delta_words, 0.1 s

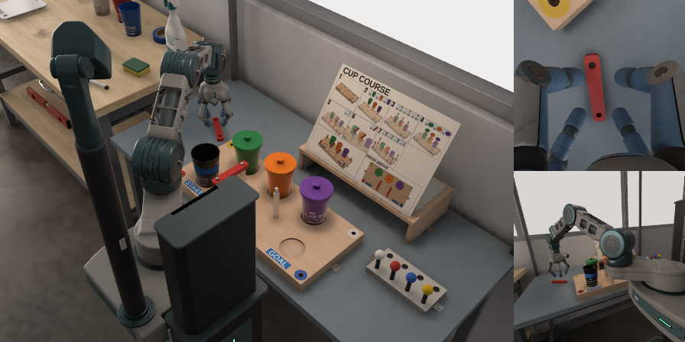R -152 1183 1567, 0 100 -1, -77 1 63, 56, tips 0 -37 157, 37 0 157, 0 37 157, -37 0 157. Base. Camera 1226, 0 68 74, 100 0 0

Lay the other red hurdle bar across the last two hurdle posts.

R right 2 down 18 away 25 tipaway 1 ccw 5 close 1t500501500i500500500m500500500r500500500 B500500500
